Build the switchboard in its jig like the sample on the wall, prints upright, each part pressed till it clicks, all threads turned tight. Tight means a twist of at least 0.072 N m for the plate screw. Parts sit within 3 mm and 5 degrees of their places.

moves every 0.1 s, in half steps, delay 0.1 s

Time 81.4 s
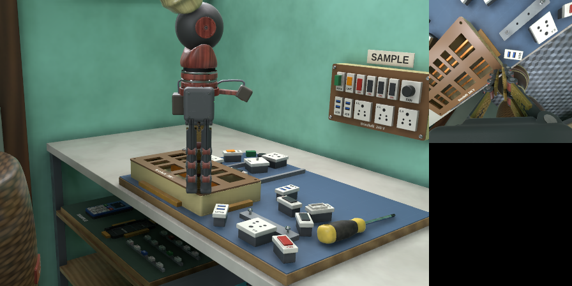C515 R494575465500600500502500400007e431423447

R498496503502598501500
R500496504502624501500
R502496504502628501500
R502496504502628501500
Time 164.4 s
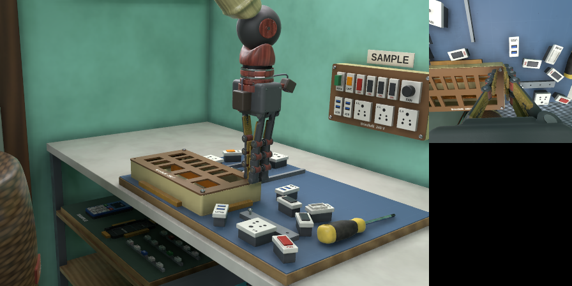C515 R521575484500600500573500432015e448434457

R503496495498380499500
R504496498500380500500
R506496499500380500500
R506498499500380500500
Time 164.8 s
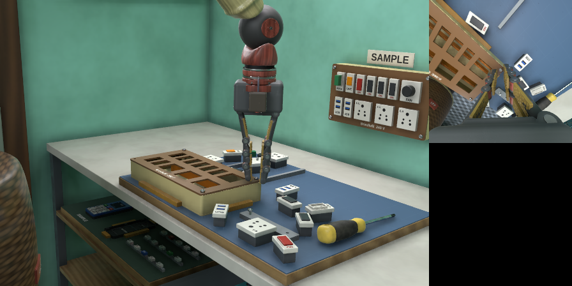C515 R522575483500600500600500498015e448434457

R504496500498380499500
R503496502498380499500
R505496503500380500500
R502496504500380500500
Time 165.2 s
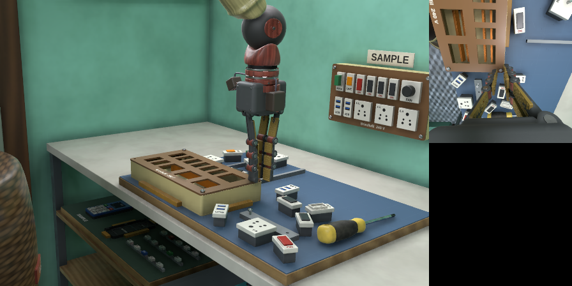C515 R523575484500600500560500580015e449435457

R502496504501380498500
R497496505499380497500
R497496505498380499500
R495496504498380499500
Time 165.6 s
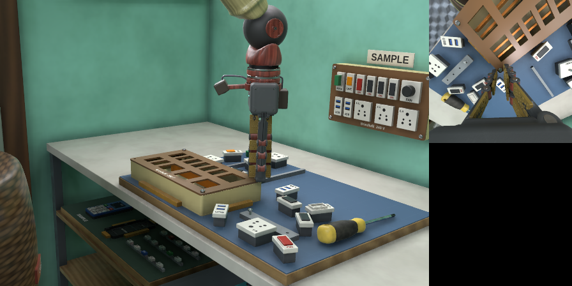C515 R524575485501600500492500600015e449435457

R495498504500380500500
R493498503500380500500
R493496500498380499500
R493496500498380499500
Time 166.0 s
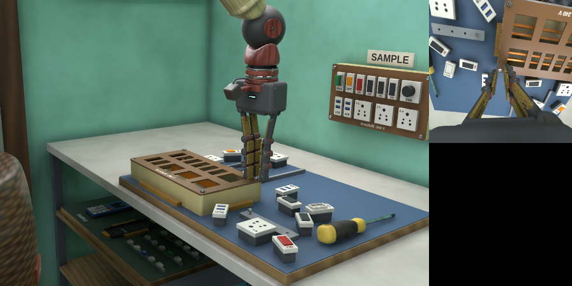C515 R523575487500600500420500560015e449435458

R491496499498382499500
R492498497498382499500
R492496495500380500500
R492496495500380500500
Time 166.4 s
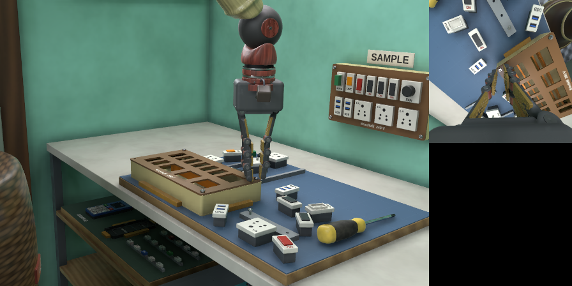C515 R522575487500600500402500482015e448435458

R493496493500380500500
R495498492498380499500
R495498492498388499500
R497498493500426500500
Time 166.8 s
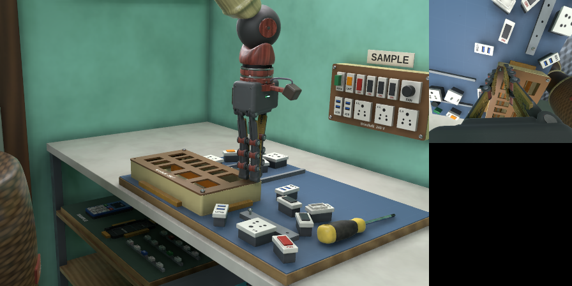C515 R521575486500600500457500410015e448434458

R498498496
hold
hold
R497500498
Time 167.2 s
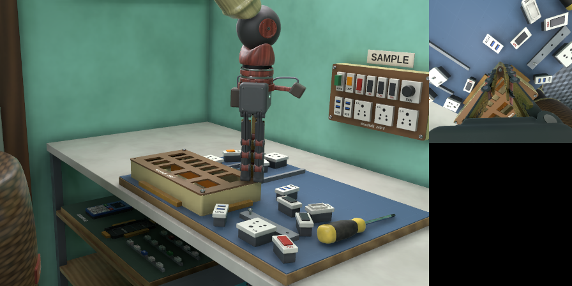C515 R520576485500600500478500402016e448434457

R497500498501500498484
hold
R498500499500500500500
hold
hold
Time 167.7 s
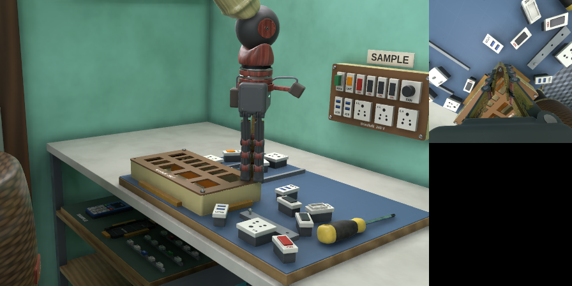C515 R520576485500600500478500402015e448434458

hold
hold
hold
hold
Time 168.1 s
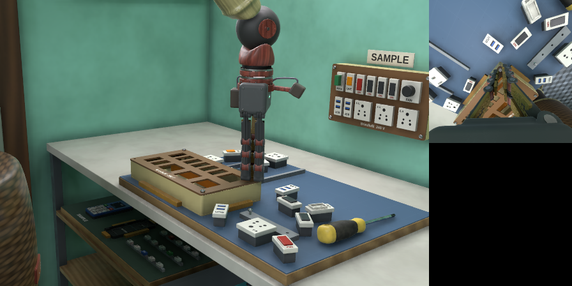C515 R520576485500600500478500402008e448434458

hold
R498498496500504500500
R498498499500530500500
R500498500500560500500
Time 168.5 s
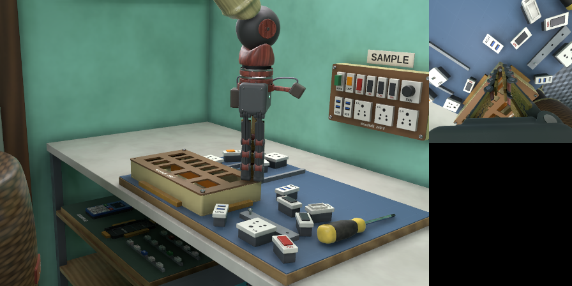C515 R520576486500600500477500403007e448434458

R499498502500576500500
R502498501503580499500
R502498501503580499500
R502498501502578501500
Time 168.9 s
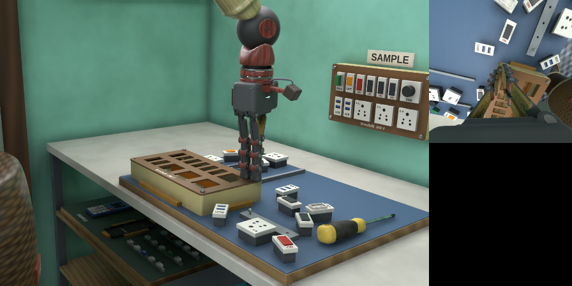C515 R521576486500600500436500424007e448434458

R503498499500578500500
R503498499500576500500
R501498498502560501500
R501498498502540501500
